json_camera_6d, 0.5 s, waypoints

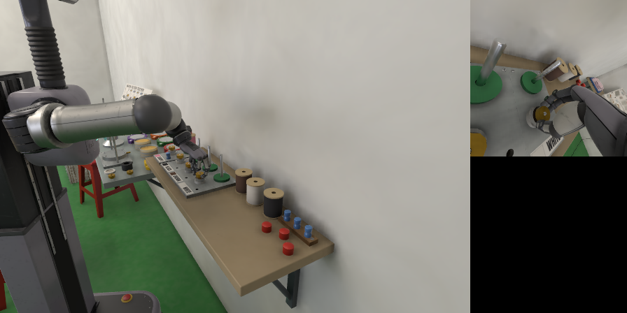R -121 56 969, 0 93 37, 87 18 -46, 20, tips 9 23 104, 21 55 105, 4 56 105, -9 37 47. Base. Camera 462, -1 -93 -38
{"arm": {"position": [-0.121, 0.056, 0.969], "rotation": [0.492, -0.328, 0.807, 0.871, 0.182, -0.457], "gripper": 0.020, "thumb": [0.009, 0.023, 0.104], "index": [0.021, 0.055, 0.105], "middle": [0.004, 0.056, 0.105], "ring": [-0.009, 0.037, 0.047]}, "base": [0.000, 0.000, 0.000]}

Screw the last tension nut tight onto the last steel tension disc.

{"arm": {"position": [-0.120, 0.056, 0.969], "rotation": [0.053, -0.375, 0.926, 0.999, 0.017, -0.051], "gripper": 0.035, "thumb": [0.012, 0.015, 0.104], "index": [0.020, 0.063, 0.105], "middle": [0.005, 0.063, 0.105], "ring": [-0.008, 0.035, 0.052]}, "base": [0.000, 0.000, 0.000]}
